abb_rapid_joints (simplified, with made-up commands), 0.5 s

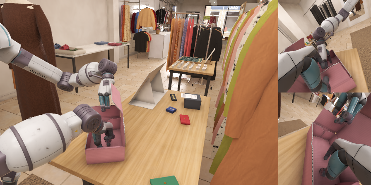R joints 81 42 -63 98 73 -56 -26, 739 -82 23, 9 -2 -100, 34 94 1, 20, tips 21 30 153, 22 86 155, 8 54 93. L joints 69 30 -32 100 81 -78 -38, 715 47 142, 4 -22 -98, -17 96 -22, 20, tips 23 -21 137, 28 -68 136, 8 -54 93. Torso joints 418. Base. Camera 885 -743 581, 0 92 -38, 100 1 4
T_ROB_R: MoveAbsJ [81.0,41.5,-63.4,97.6,73.4,-56.3,-26.1], v10, fine, tool0;
T_ROB_R: g_MoveTo 19.6;
T_ROB_R: Set_thumb [21.2,29.9,152.6];
T_ROB_R: Set_index [22.4,85.8,154.5];
T_ROB_R: Set_middle [8.4,54.0,92.7];
T_ROB_L: MoveAbsJ [68.9,30.2,-32.4,100.2,80.5,-77.8,-38.1], v10, fine, tool0;
T_ROB_L: g_MoveTo 19.7;
T_ROB_L: Set_thumb [23.3,-21.1,137.3];
T_ROB_L: Set_index [27.7,-68.0,135.7];
T_ROB_L: Set_middle [8.3,-54.3,92.8];
Set_torso [417.7];
Set_base [0.0,0.0,0.0];

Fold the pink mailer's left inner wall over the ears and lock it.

T_ROB_R: MoveAbsJ [80.4,41.2,-63.8,96.9,73.3,-56.0,-26.4], v20, fine, tool0;
T_ROB_R: g_MoveTo 27.3;
T_ROB_R: Set_thumb [25.2,26.0,153.4];
T_ROB_R: Set_index [21.4,92.5,155.7];
T_ROB_R: Set_middle [8.4,54.0,92.8];
T_ROB_L: MoveAbsJ [69.2,30.9,-32.5,100.1,80.6,-78.6,-38.1], v30, fine, tool0;
T_ROB_L: g_MoveTo 10.6;
T_ROB_L: Set_thumb [24.0,-29.6,131.8];
T_ROB_L: Set_index [27.9,-63.3,133.2];
T_ROB_L: Set_middle [8.3,-54.4,87.6];
Set_base [0.1,0.0,0.0];
